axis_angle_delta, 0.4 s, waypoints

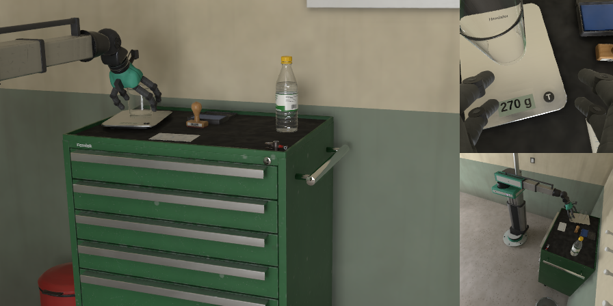R 127 941 82, 2 61 -79, 100 -2 1, 92, tips 19 -54 147, 18 54 147, -18 54 147, -18 -54 147. Camera 1248 -1007 502, -38 89 -25, 92 39 -2

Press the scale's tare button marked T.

position: 3.7 1.4 -1.9; rotation: -0.64 -0.71 0.28 13.7; gripper: 6.6; thumb: 0.0 1.3 0.0; index: 0.0 -1.3 0.0; middle: 0.0 -1.4 0.0; ring: 0.0 1.4 0.0
